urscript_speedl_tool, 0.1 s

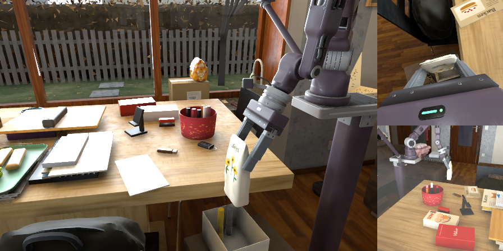R 130 318 572, -45 88 -13, -26 1 97, 76. Camera 1211, 0 37 93, 100 1 0

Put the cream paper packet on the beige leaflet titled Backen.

speedl(in_tool([0.189, 0.125, -0.058, 0.15, 0.00, -0.28]), a=5)
rq_move(97)
